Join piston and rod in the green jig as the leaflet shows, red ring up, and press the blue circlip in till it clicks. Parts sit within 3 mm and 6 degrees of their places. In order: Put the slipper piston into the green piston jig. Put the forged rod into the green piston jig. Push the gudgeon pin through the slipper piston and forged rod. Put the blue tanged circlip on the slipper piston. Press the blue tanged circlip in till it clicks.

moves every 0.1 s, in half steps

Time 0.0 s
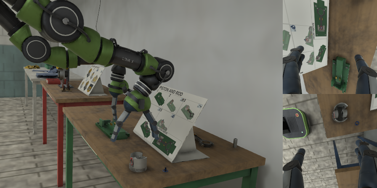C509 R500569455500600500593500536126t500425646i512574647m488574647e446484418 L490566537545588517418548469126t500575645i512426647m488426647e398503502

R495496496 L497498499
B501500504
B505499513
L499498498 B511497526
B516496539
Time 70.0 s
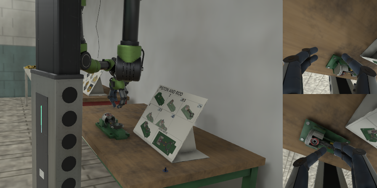C509 R473574595504600494585493448016t500484644i512517646m488517646e489517503 L470577650502598482574486434061t500540646i512461647m488461647e418516595

R615460417493536504500
R614460416493536504500i500502501
R613460417492538503500m500501500
R612460412492538503500
R611460411494538502500
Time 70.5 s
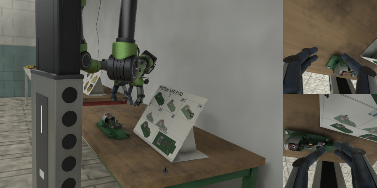C509 R497566578497599490569494428020t500481645i512518647m488518647e483515489 L470577650502598482574487434061t500540646i512461647m488461647e418516595

R610460409494538502500
R609462407494538502500
R608462406494540502500
R605464402497540502500
R602466397497540502500
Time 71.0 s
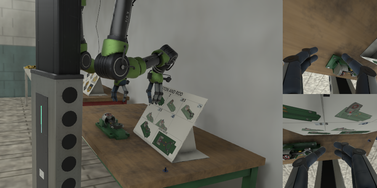C509 R520558559491599489547494412021t500481645i512518647m488519647e473514489 L470577650502598482574487434061t500540646i512461647m488461647e418516595

R599470392496540501500
R595474387496540501500
R590478384497542499500
R584484378497542499500
R575490372499542498500
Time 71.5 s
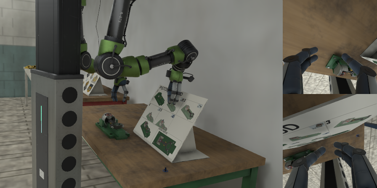C509 R539553537487599491519494402021t500481645i512518647m488519647e469515499 L470577650502598482574487434061t500540646i512461647m488461647e418516595

R562504367500542500500
R549516361502542499500
R529534360502542499500
R511550362502540499500
R491566369501536497500
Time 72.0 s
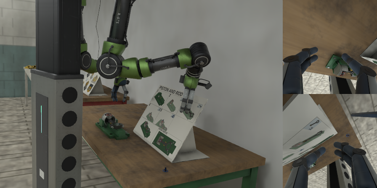C509 R548557509485599498489496401021t500481645i512518647m488519647e471515508 L470577650502598482574487434061t500540646i512461647m488461647e418516595

R476578379501534497500
R461590391499532496500
R448598405497532492500
R436606423495532489500
R429614437492532488500
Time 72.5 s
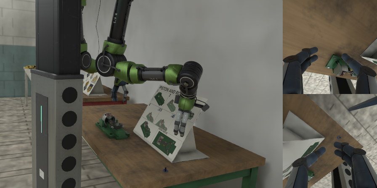C509 R541575488488599502465498406021t500481645i512518647m488519647e470514518 L470577650502598482574487434061t500540646i512461647m488461647e418516595

R430622453490534485500
R435622469486534483500
R452600482487528485500
R469570490489520488500
R484538494
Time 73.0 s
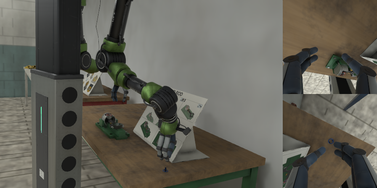C509 R530597481499600497446497416021t500481645i512518647m488519647e468511529 L470577650502598482574487434061t500540646i512461647m488461647e418516595

hold
R496506498
hold
hold
hold
R499518498
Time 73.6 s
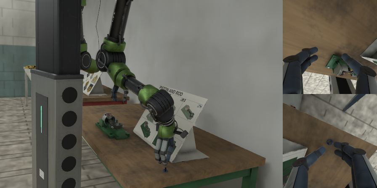C509 R529599481500600496444497417021t500481645i512518647m488519647e468511530 L470577650502598482574487434061t500540646i512461647m488461647e418516595

R498534497498502501500
R498542497
R497538499
R497526499
hold
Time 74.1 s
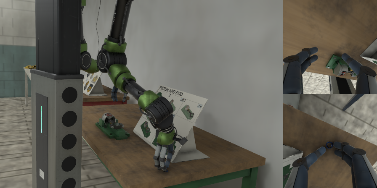C509 R529606481499600495444496418021t500481645i512518647m488519647e469512528 L470577650502598482574487434061t500540646i512461647m488461647e418516595

hold
R499502498
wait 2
Rt500504500i500495500m500495500
hold
Rt500504500i500495500m500495500
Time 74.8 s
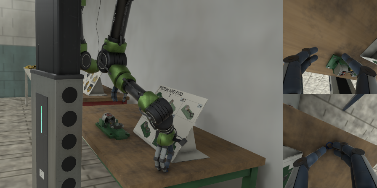C509 R529606481500600495443496418015t500483645i512515647m488515647e469512528 L470577650502598482574487434061t500540646i512461647m488461647e418516595

Rt500504500i500495500m500495500
Rt500504500i500497500
Rt500502499i500498499m500498499
Rt500504498i500496498m500497498
Rt500507497i500493497m500495498
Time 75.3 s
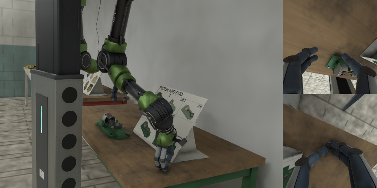C509 R529607481500600495443496418008t500486645i512512647m488510646e469512528 L470577650502598482574487434061t500540646i512461647m488461647e418516595

R499496498
R499486498i500493497
R502468499503498501500i500492497
R504446499504496502500
R516420502506490506500
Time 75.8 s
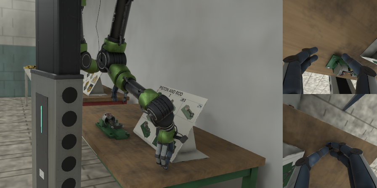C509 R529602481499600496444496417004t500488644i512512647m488506644e469512529 L470577650502598482574487434061t500540646i512461647m488461647e418516595

R530396509509480510500m500499500
R547382519512472514500
R559378530513468515500
R566380545512468514500
R566386559509468513500
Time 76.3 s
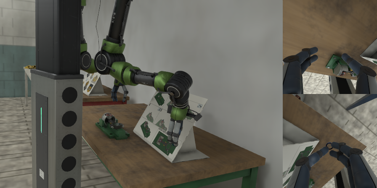C509 R538579486491600502460498408004t500488644i512512647m488505644e468513520 L470577650502598482574487434061t500540646i512461647m488461647e418516595

R561394577507468510500
R551402593504468507500
R537412608503466505500
R521422621502466503500
R502436629502462503500
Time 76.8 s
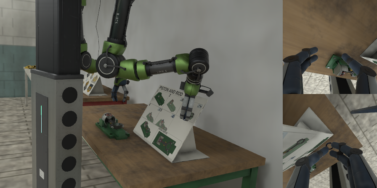C509 R548560505485599500483498402004t500488644i512512647m488505644e471515510 L470577650502598482574487434061t500540646i512461647m488461647e418516595

R484450634502460503500
R464466636503456505500
R446480635503456505500
R431492631505454504500
R421502626504454502500
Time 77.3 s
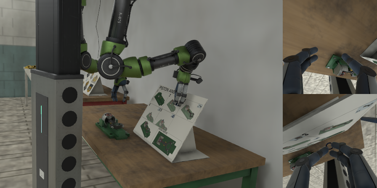C509 R542552533483598495513497401004t500488644i512512647m488505644e470515502 L470577650502598482574487434061t500540646i512461647m488461647e418516595

R412510620506454501500
R405516613506456501500
R399520607507456503500
R395524602508456502500
R391528600507456500500
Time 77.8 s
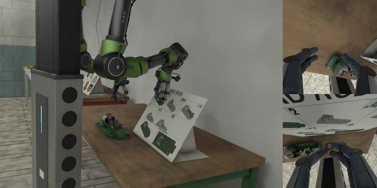C509 R525555554484598492541499409004t500488644i512512647m488505644e472514492 L470577650502598482574487434061t500540646i512461647m488461647e418516595

R388530595509456499500
R386530592509454499500i500491497
R385532590509454499500
R383534588509454499500
R382536587509454499500
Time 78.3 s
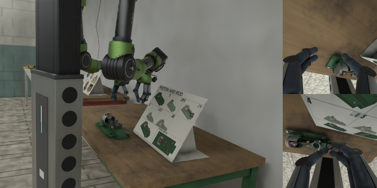C509 R500562575490599492571501429004t500488644i512512647m488505644e481515490 L470577650502598482574487434061t500540646i512461647m488461647e418516595

R382538582511454498500
R379540579509452496500
R383542574509452496500
R387542569509450496500
R397544562511450495500
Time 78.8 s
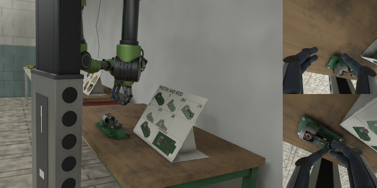C509 R476570592496600494590501457004t500488644i512512647m488505644e488517501 L470577650502598482574487434061t500540646i512461647m488461647e418516595

R409546554510450493500
R424548544509450492500
R439550534509450492500
R457544522507458493500
R473534511507470496500
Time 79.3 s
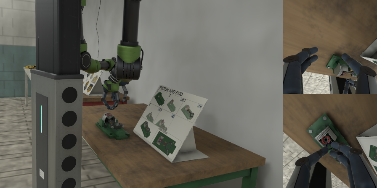C509 R461580601503600499600497491004t500488644i512512647m488505644e487516514 L470577650502598482574487434061t500540646i512461647m488461647e418516595

R486520505505482497500
hold
Rt500505499i500490496
R501500497501498502500
hold
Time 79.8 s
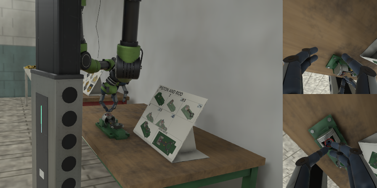C509 R460582602504600502600496499004t500488645i512512647m488505644e487516516 L470577650502598482574487434061t500540646i512461647m488461647e418516595

hold
hold
R499510498502490496500
R499520498504482492500
R499524498504482492500
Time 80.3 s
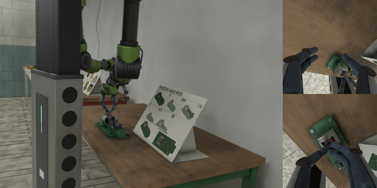C509 R460584602505600503600495504004t500488645i512512647m488505644e487516516 L470577650502598482574487434061t500540646i512461647m488461647e418516595

R499522498
R499518498501494497500
R499514496
hold
hold
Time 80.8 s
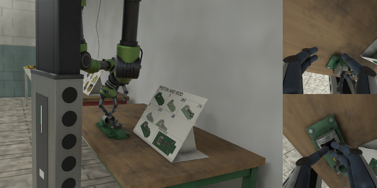C509 R460587602508600504599492509003t500488645i512512647m488505644e486516517 L470577650502598482574487434061t500540646i512461647m488461647e418516595

R501504497
hold
hold
Rt500504499i500492497m500499500
Rt500501500i500497499m500499500
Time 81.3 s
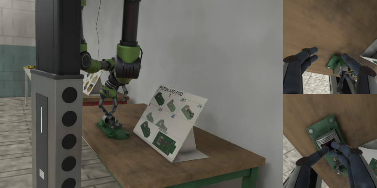C509 R460587602507600504599492509003t500488644i512512647m488505644e486516518 L470577650502598482574487434061t500540646i512461647m488461647e418516595

Rt500499500i500501500m500501500
Rt500497500i500502500m500503500
Rt500496500i500503499m500505500
Rt500495500m500505500
Rt500495501i500502500
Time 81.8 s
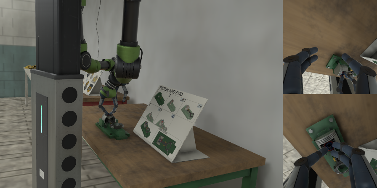C509 R460588602508600504599492509009t500486643i512516646m488509644e486516518 L470577650502598482574487434061t500540646i512461647m488461647e418516595

Rt500495501
R499500496t500495502
R499492496t500495502
R499484496m500502501
R502476499502500499500t500500501m500504501
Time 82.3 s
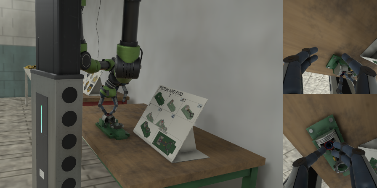C509 R460586602508600504599492509016t500481645i512517647m488511645e487516517 L470577650502598482574487434061t500540646i512461647m488461647e418516595

R504476499502500496500t500501500m500505501
R511480502502500489500m500504501
R516484506502502484500m500503501
R519488507500502483500
R516490506502500484500
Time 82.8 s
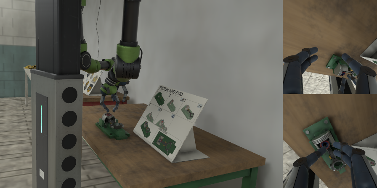C509 R463583603516599505598484508017t500482645i512517647m488516646e486516517 L470577650502598482574487434061t500540646i512461647m488461647e418516595

R511494502
R506496501501500494500
hold
hold
hold
R499512498
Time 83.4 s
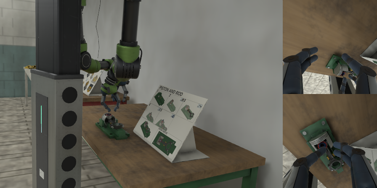C509 R464582604519598506598480508017t500482645i512517647m488516646e486516518 L470577650502598482574487434061t500540646i512461647m488461647e418516595

R499522498
R501524497
R501518497
R501514497
R501514497t500499501
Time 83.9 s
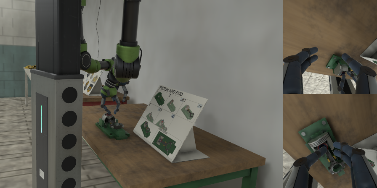C509 R464586604519598506598480508015t500484644i512517647m488516646e486516518 L470577650502598482574487434061t500540646i512461647m488461647e418516595

R501516497t500498501
R501518497
R502518496t500495502
Rt500493503
Rt500492504
Rt500491504
Rt500489505
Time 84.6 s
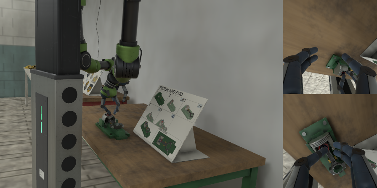C509 R463587604518598506598481509013t500487643i512517647m488516646e486516519 L470577650502598482574487434061t500540646i512461647m488461647e418516595

Rt500488505
R505508497t500478504i500508499m500509500
R503496498t500468503i500515500m500516501
R502476496t500465502m500514500
R498452497t500467501
R492430496t500472500
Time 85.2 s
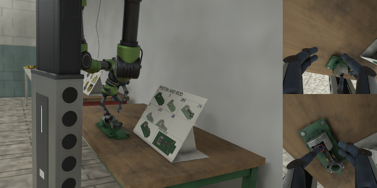C509 R465583604519598506598481508053t500461646i512530647m488531647e486516518 L470577650502598482574487434061t500540646i512461647m488461647e418516595

R494414494t500491499
R497418495t500511500
R501434497t500517500
R502456496t500514500
hold
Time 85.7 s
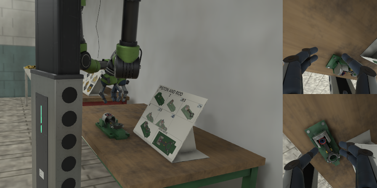C509 R464568604519598506598480508051t500464646i512531647m488532646e486516518 L470577650502598482574487434061t500540646i512461647m488461647e418516595

hold
hold
hold
hold
hold
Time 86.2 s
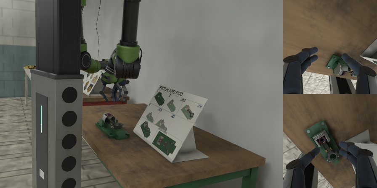C509 R464567604519598506598480508048t500466646i512531647m488532646e486516518 L470577650502598482574487434061t500540646i512461647m488461647e418516595

hold
hold
hold
hold
hold
